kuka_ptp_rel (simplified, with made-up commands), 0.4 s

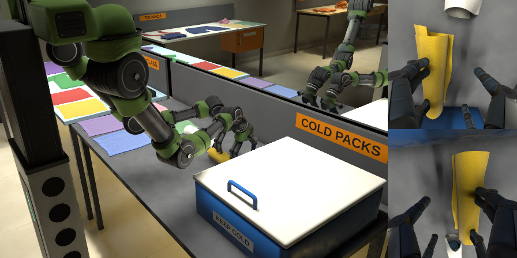R joints -17 26 72 -13 -58 -160, 681 -65 870, 4 0 -100, -100 0 -4, 85, tips 0 -52 145, 12 51 146, -12 51 146. L joints -18 28 68 -14 -57 -159, 689 52 871, 3 0 -100, 100 -1 3, 85, tips 0 51 145, 12 -51 147, -12 -51 146. Torso joints 660. Base. Camera -263 -1050 1644, 52 74 -42, 81 -58 -4

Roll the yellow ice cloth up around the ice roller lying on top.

R: PTP_REL {A1 0.51, A2 2.55, A3 -4.15, A4 0.16, A5 1.63, A6 -0.16}
R: GRIP(85.1)
R: SET_middle({middle_x 0.0, middle_y -1.1, middle_z -0.2})
L: PTP_REL {A1 0.41, A2 2.78, A3 -4.56, A4 0.05, A5 1.95, A6 0.00}
L: GRIP(83.9)
L: SET_index({index_x 0.0, index_y 1.2, index_z -0.4})
L: SET_middle({middle_x 0.0, middle_y -0.2, middle_z 1.1})
